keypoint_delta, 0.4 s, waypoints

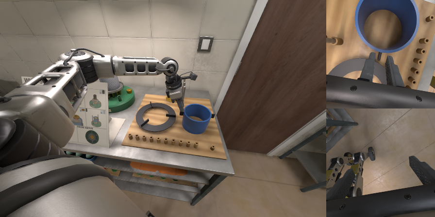R 432 267 -115, 0 100 0, 84 0 -54, 110. L 92 348 413, 34 94 -4, -11 0 -99, 22. Base. Head 33 41. Camera 480, 0 66 75, 100 0 0

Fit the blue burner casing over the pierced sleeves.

R500500500 L500543502499499499500499499 B500500500
